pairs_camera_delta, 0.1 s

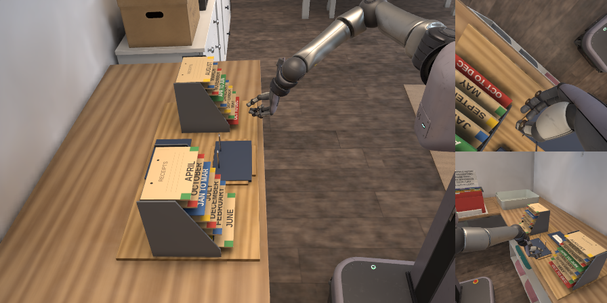R 78 -144 1241, -89 18 41, 39 76 52, 10, tips 13 28 105, 20 51 105, 5 50 105, -8 34 55. Base. Camera 1561, -6 -77 -64

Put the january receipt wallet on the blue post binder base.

position x=-11 y=-37 z=+58 rotation rx=-0.3 ry=-0.3 rz=-3.5 grip=+1 thumb thumb_x=+0 thumb_y=+0 thumb_z=+0 index index_x=+0 index_y=+0 index_z=+0 middle middle_x=+0 middle_y=+0 middle_z=+0 ring ring_x=+0 ring_y=+0 ring_z=-1 | base forward=+0 left=+0 turn_left=+0.0
